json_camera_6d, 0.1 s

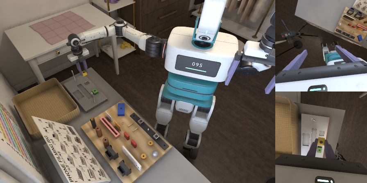R -374 -134 1340, 2 67 75, 77 -48 41, 29. L 403 -23 709, 1 67 75, -95 -23 21, 128. Base. Camera 1052, -1 -67 -75
{"right": {"position": [-0.374, -0.134, 1.340], "rotation": [-0.632, -0.571, 0.524, 0.775, -0.480, 0.412], "gripper": 0.029}, "left": {"position": [0.403, -0.023, 0.709], "rotation": [-0.316, 0.709, -0.631, -0.949, -0.231, 0.215], "gripper": 0.128}, "base": [0.000, 0.000, 0.000]}

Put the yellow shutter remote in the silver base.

{"right": {"position": [-0.379, -0.123, 1.365], "rotation": [-0.638, -0.568, 0.520, 0.770, -0.484, 0.416], "gripper": 0.024}, "left": {"position": [0.403, -0.023, 0.709], "rotation": [-0.316, 0.709, -0.631, -0.949, -0.231, 0.215], "gripper": 0.128}, "base": [0.000, 0.000, 0.000]}
